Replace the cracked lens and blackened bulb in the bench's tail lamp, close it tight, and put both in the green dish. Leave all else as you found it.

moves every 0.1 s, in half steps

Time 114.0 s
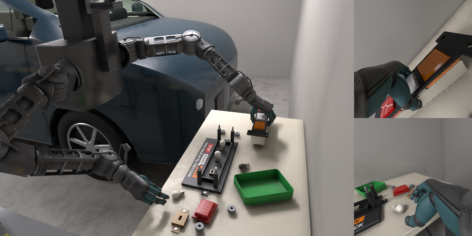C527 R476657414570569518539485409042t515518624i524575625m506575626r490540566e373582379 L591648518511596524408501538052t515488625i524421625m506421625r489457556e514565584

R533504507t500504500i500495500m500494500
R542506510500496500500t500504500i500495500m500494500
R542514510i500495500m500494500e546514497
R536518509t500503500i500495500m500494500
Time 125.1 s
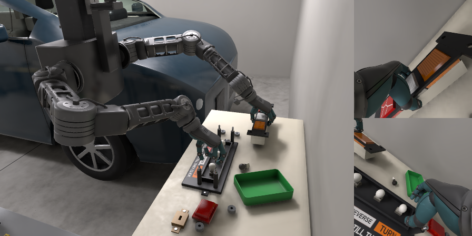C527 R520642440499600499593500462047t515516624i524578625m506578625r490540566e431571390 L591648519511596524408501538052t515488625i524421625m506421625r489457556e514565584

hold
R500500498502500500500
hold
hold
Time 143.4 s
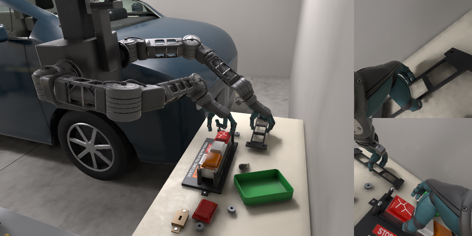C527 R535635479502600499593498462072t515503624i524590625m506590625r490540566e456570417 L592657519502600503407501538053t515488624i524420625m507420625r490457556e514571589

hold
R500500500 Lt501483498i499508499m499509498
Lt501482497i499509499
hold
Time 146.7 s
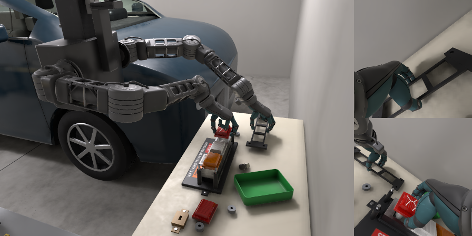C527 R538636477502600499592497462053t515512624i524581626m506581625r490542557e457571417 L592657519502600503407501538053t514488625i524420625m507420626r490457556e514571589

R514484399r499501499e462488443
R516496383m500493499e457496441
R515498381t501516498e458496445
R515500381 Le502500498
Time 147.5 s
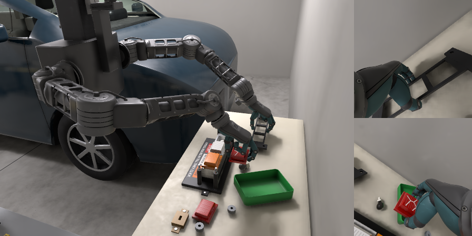C527 R545636430502600499592498462053t515513624i524581625m506581625r489543556e441571398 L592657519502600503407501538053t514488625i524420625m507420626r490457556e514571589

R514528385e479512483
R516530385e484510488
R516530385498500500500e489514493
R514532385e496518499
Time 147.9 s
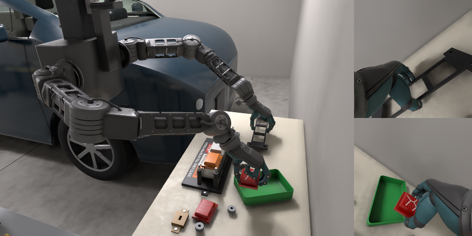C527 R548642406502600499593498462053t515513624i524581625m506581625r489543556e438574395 L592658519502600503407501538053t515488625i523420625m506420626r490457556e514571588

R514534389
R513550409
R509564436
R503564465
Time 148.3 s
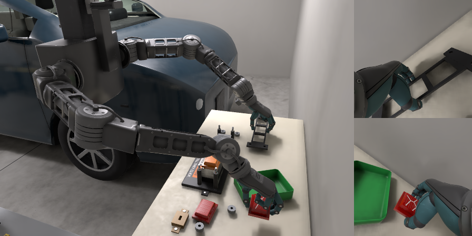C527 R551652387502600499593498462053t515513624i524581625m506581625r489543556e439580398 L592657518502600503407501538053t515488625i523420625m506420626r490457556e514571588

R502552486
R501540496
R502532500
R500518500
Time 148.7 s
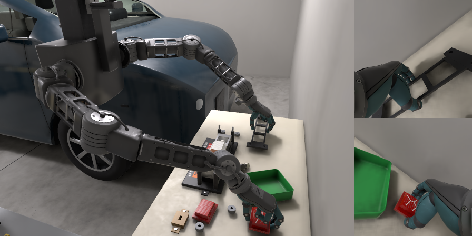C527 R551661385502600499593498462053t515513624i524581625m506581625r489543556e441585400 L592657519502600503407501538053t515488625i523420625m506420626r490457556e514571588

R500508500
hold
hold
Rt501511500i499495500m500496500
R500504500500498500500t500504500i500498500m500499500
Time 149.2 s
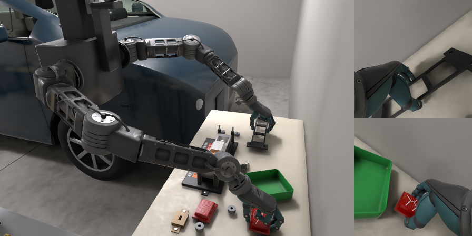C527 R551662385502600499593498462053t515512624i524581625m506581625r489543556e441586401 L592657519502600503407501538053t515488625i523420625m506420626r490457556e514571588

R498504500500500500500t500499500i500501500m500501500
R498504500t500497500i500503500m500503500
Rt500495500i500505500m500505500
R498500500t500490500i500509500m500509500r500498504
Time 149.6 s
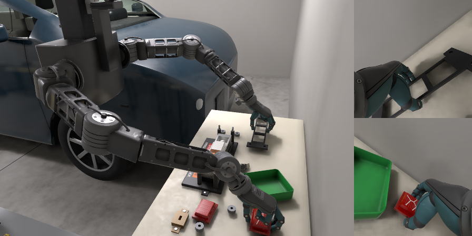C527 R551661385502600499593498462058t515511624i524584625m506584625r489543556e441586401 L592657519502600503407501538053t515488625i523420625m506420626r490457556e514571588

R498478502t500489500i500507500m500506500r500499505
R494454503t500491500i500503500r501499505
R475444506500502498500t500499500r501499505e466460460
R447454512500504500500t500502500r500499504
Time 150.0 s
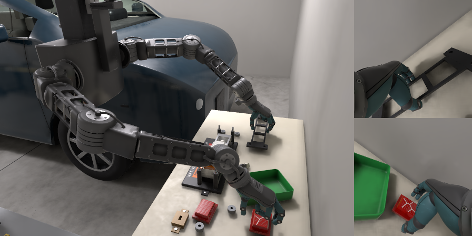C527 R549654386502600499592497462075t515500624i524591625m506590625r490541562e438581397 L592657519502600503407501538053t515488625i523420625m506420626r490457556e514571588

R420472520500506500500t500503500r500499504
R405486526500506500500 Lt500482498m500509498
R393494529500506500500
R389492530502508502500e405482457
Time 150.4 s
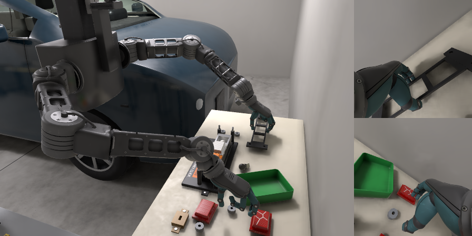C527 R530650390503600498591497458072t515503624i524590625m506590625r490540566e421577385 L592657519502600503407501538053t515488625i523420625m506420626r490457556e514571589

R391494528502508502500e412482466
R402496524500508502500
R428502518
R457506512
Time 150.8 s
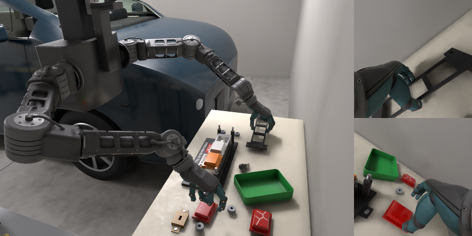C527 R510649395502600498588497453072t515503624i524590625m506590625r490540566e405574379 L591658519502600503407501538053t515488625i523420625m506420626r490457556e514571589

R483506507
R494504503
hold
hold
hold
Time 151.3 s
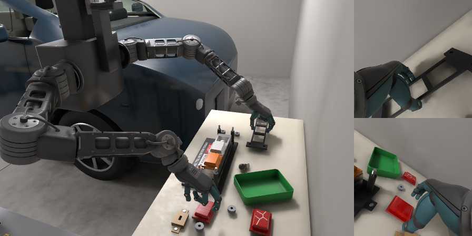C527 R508650396502600498588498453072t515503624i524590625m506590625r490540566e403575379 L592657519502600503407501538053t515488625i523420625m506420626r490457556e514571589

hold
R507520505t500505500i500498500m500498500
R514538510500502500500t501518500i499492500m500492499r500500498
R514550514t500507500i500497500m500497500r500500499
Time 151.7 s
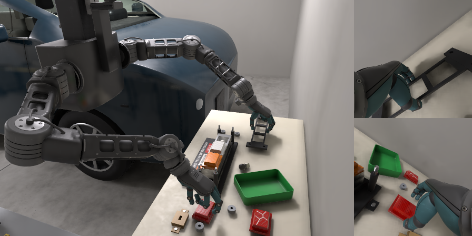C527 R509655397502600498588498452057t516513625i523585625m506586625r490540565e405576380 L592657519502600503407501538053t515488625i523420625m506420626r490457556e514571589

R512546510t501519498i499489500m500489499r500500498
R505542503t499493500i500501500m500501501r500500501
R502534500t499491500
R498530500502500500500t500489501i501505500m501505501
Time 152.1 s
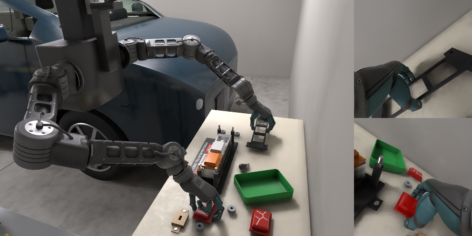C527 R511661398502600498588497452061t514509624i523585625m506585626r490540566e408580381 L592657518502600503407501538053t515488625i523420625m506420626r490457556e514571589

Rt501495500
R492514503500500500500t502496500i500501500
hold
R492514503t502504500i500495500m500495499
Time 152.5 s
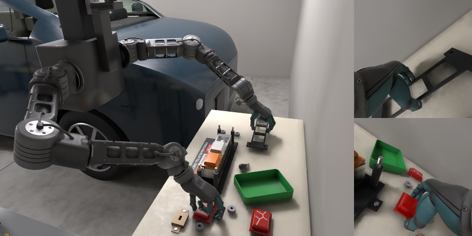C527 R511661398502600499588498452063t514509624i524587625m507587626r490540566e408580381 L592657518502600503407501538053t515488625i523420625m506420626r490457556e514571589

Rt502505501
Ri500495500m500495500
Rt501505500i500495500m500495500
R496514503498502498500i500495500m500495500
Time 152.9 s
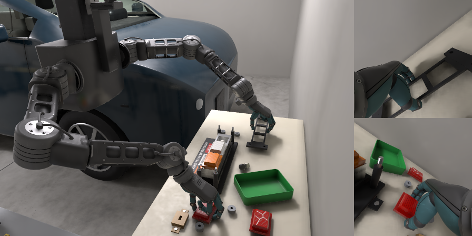C527 R511661398501600500588499452055t514510624i524581626m507581625r490540566e408580381 L592657518502600503407501538053t515488625i523420625m506420626r490457556e514571589

Rt501500500i500499500m499500500
Rt502514499i499495499m499495499r500500499
R494514501t504528496i499489498m499489497r500500497
Rt505537493i499484498m500484496
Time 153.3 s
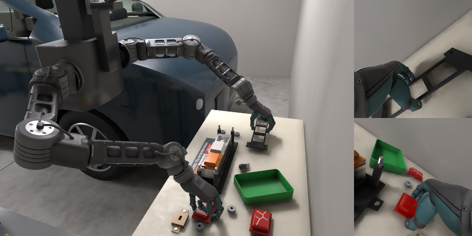C527 R511662398501600499588498452053t513511624i524578625m506579625r490540564e409580381 L592657518502600503407501538053t515488625i523420625m506420626r490457556e514571589

Rr500500497
Rt505538492i498483497m500483496r500500497
hold
R496510501t505538491r500500497
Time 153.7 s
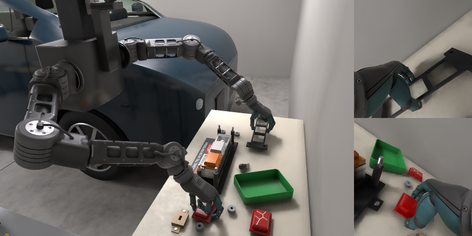C527 R511661398501600499588499452052t513511624i523577625m507578625r490540561e409580381 L592657518502600503407501538053t515488625i523420625m506420626r490457556e514571589

R496504501i499484497e498492498
R496482501r500501497
R499454504500498498500
R507422517
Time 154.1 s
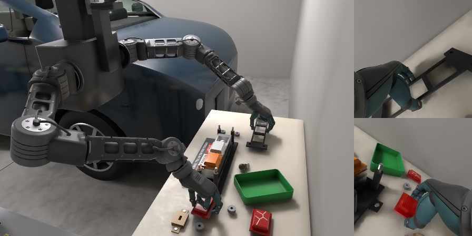C527 R510656399502600499588498452052t514511624i524578625m507578625r490541557e408578380 L592657519502600503407501538053t515488625i523420625m506420626r490457556e514571589

R513404535t504538491r500501498
R520398554
R524406569500498500500e533464507
R529432589500496500500
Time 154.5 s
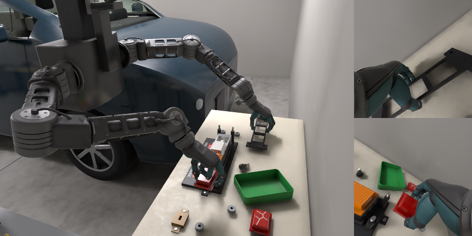C527 R515636411502600499588497453052t514511624i524578625m507578625r490542556e410572381 L592657519502600503407501538053t515488625i523420625m506420626r490457556e514571589

R535458604500496500500
R539484616500496500500
R541494619500496500500e587502542
R541502619500494500500e588498548
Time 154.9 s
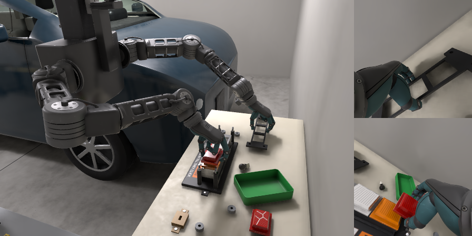C527 R522632435502600499590498456052t514511624i524578625m507578625r490542556e426570387 L592657519502600503407501538053t515488625i523420625m506420626r490457556e514571588

R541502617e587500556 Le499506504
R539506618500496500500e581508561
R539502620502496500500e578506568
R541506617500494500500e578508578
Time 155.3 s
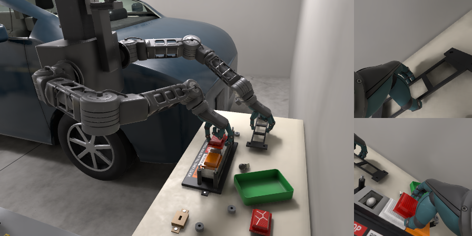C527 R531633459502600499591498459052t514511624i524578625m507578625r490542556e444571400 L592657519502600503407501538053t515488625i523420625m506420626r490457556e514572589

R540506613e570512581
R535510602500496500500e557510575
R528514583e544512564 L500500500
R518524554e527516545
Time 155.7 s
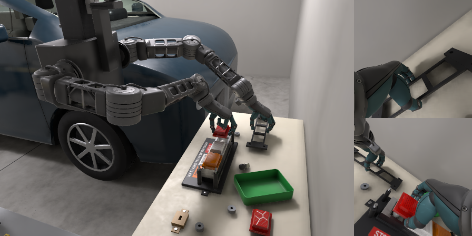C527 R537636479502600499592498461052t514511624i524578625m507578625r490542556e456573416 L592657519502600503407501538053t515488625i523420625m506420626r490457556e514572589

R510532531500498498500e514518526
R504538512e506518513
R503532504e501514504
R502520500
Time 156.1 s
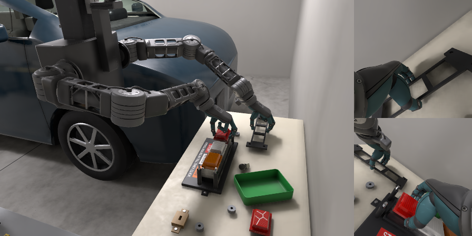C527 R538643481503600499592497462052t514511624i524578625m507578625r490542556e458577420 L592657519502600503407501538053t515488625i523420625m506420626r490457556e514571589

R500510498
Lt501483498i499508500m500509498
hold
hold
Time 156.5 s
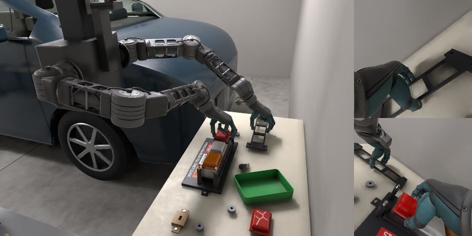C527 R538643481503600499592497462052t514511624i524578625m507578625r490542556e458577420 L592657519502600503407501538053t515488625i523420626m506420626r490457556e514572589

R502504498
R503510495
R501512496500500502500
R500510498 Lt501484498i499507499m500508498
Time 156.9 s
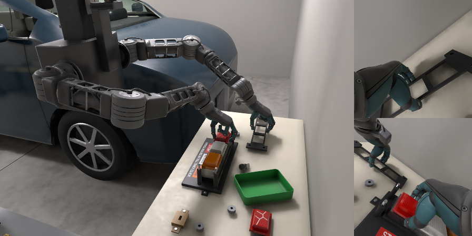C527 R538645481502600499592498462052t514511624i524578625m507578625r490542556e458578420 L592657519502600503407501538053t515488625i523420626m506420626r490457556e514572589

R500508500
R500510500 Lt501485498
R500506500 Lt501484498
R500506500 Lt501483498m500509498
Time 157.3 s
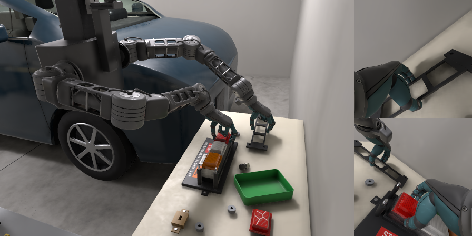C527 R538646481502600499592498462052t514511624i524578625m507578625r490542556e458579421 L592657519502600503407501538053t515489624i523420626m506421625r490457556e514572589

hold
hold
hold
Rt501519498i499491499m500491498 L500500500500498500500
R500506500500498498500t500501500i500500501m500499500
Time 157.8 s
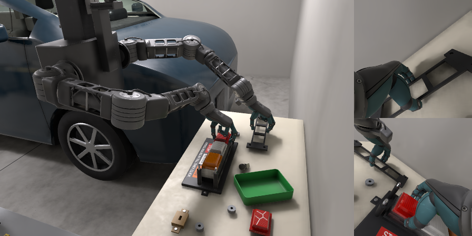C527 R538646481502600499592498462052t514510624i524578625m507578625r490542556e458579421 L592657518502600503407501537053t515489624i523420626m507421625r490457556e514572589

R500508500500500498500t500498500i500502500m500502500 L500498500500500500500
R500506500500502500500t500497500i500504500m500504500 L500498500500502500500
R500504500t501492500i500510500m500510500r500499503
R500496500t501490500i500512500m500512500r500499505 L498496498
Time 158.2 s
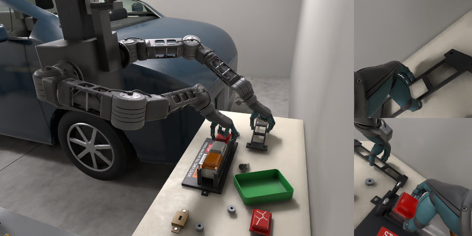C527 R538647481502600499592498461066t514504624i524586626m507586625r490541557e458579421 L592657519502600503407501538053t515489624i523420626m507421625r490457556e514572589

R500476500t501494500i500508500r500499506 L488482490
R497454494t500499500m499504500r500499506 L477462479
R488444471t500502500r500499505e483466466 L464436463498500500500e497458507
R475450441e465466440 L451418450
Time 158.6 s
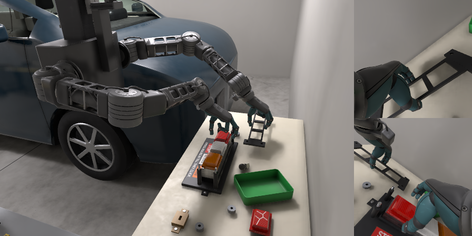C527 R537638477502600499592498462075t515501624i524591626m506592625r490540565e457576418 L586648513502600502407501538053t515489624i523420626m507421625r490457556e513567590

R463466412r500500502e451474426 L443408443498500502500
R457482399t500501500e436482416 L437410442498500502500
R454488393500500502500 L428426434
R454490391 L418450423
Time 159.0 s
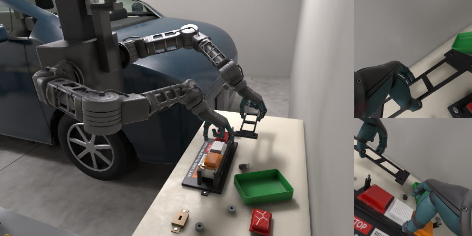C527 R528634456502600499592498462074t515502624i524591626m506592625r490540566e445571401 L572631500501600501407501538053t515489624i523420626m507421625r490457556e513558590

R454490391e417490429 L409476414e505480453
R452490392500500502500e414488437 L404496411e506484441
R453490394e411488444 L400504409e505490433
R454492393e410494450 L400506407e502496427
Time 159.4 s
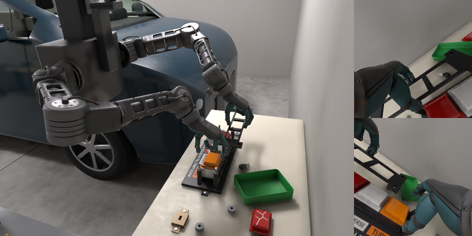C527 R518631434501600500592499462074t515502624i524591626m506592625r490540566e427569388 L552630481501600501407501538053t515489624i523420626m507421625r490457556e514555578

R454492391500500502500e409494458 L404504411e499498421
R454490393e410494464 L411504416e495500424
R457492399e415494474 L426504432e493500436
R461494411 L442508448e493504449
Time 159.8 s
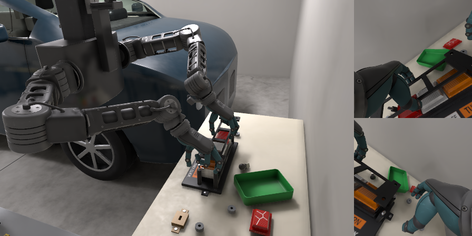C527 R509630412500600500592500462074t515502624i524591626m506592625r490540566e408568380 L535631464501600500407501538053t515489624i523420626m507421625r490457556e513555562

R473500437 L467516470e495508468
R485504464 L488522488e498508484
R494506485 L500518500
hold
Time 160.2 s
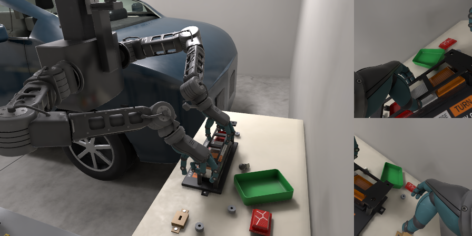C527 R506630405500600500592500462074t515502624i524591626m506592625r490540566e400568378 L532634462501600501407501538053t515489624i523420626m507421625r490457556e512556557

R500500498 L500502500498500500500
hold
hold
hold
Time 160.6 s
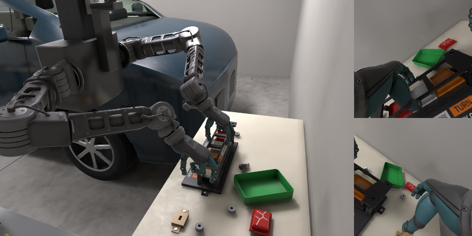C527 R506630405500600500592500462074t515502624i524591626m506592625r490540566e400568378 L532634462501600500407501538053t515489624i523420626m507421625r490457556e513557558

L500506498
L500514498500502500500
L500514498
L500508500
